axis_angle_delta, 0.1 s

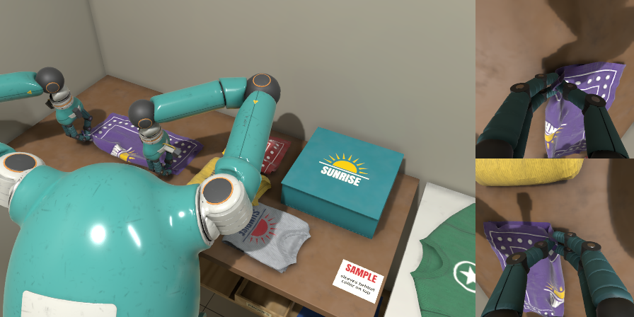R 366 -8 33, 21 -8 -97, -92 32 -23, 0, tips 0 -8 146, 12 5 147, -12 4 147. L 470 288 33, 21 -8 -97, 92 -32 22, 0, tips 0 10 146, 12 -2 146, -12 -2 147. Base. Camera -488 -357 897, 73 12 -68, 16 -99 0

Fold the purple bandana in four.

right position: -0.9 0.4 -0.4; rotation: -0.56 -0.83 -0.02 0.7; thumb: 0.0 1.5 -0.7; index: 0.0 -1.1 -0.5; middle: 0.0 -1.3 -0.6
left position: -0.8 0.3 -0.5; rotation: 0.43 -0.90 -0.02 0.4; thumb: 0.0 -1.4 -0.7; index: 0.0 1.1 -0.5; middle: 0.0 1.1 -0.6
